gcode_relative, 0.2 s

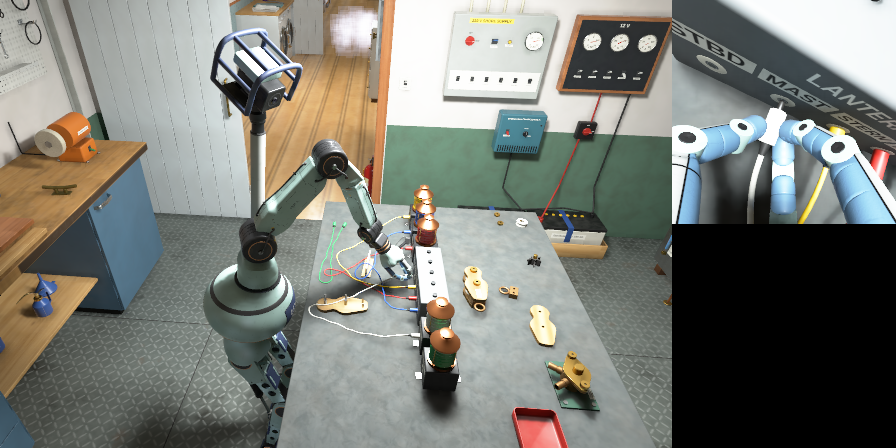R 519 130 48, 60 -6 -79, -4 -100 5, 7, tips 0 -24 145, 7 0 148, -3 1 146. Base. Camera 352 -1206 1196, -7 82 -57, 100 9 1

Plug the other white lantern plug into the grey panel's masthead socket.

G91 G1 X3.8 Y0.2 Z-0.1 A0.0 B0.0 C0.0 S17.3
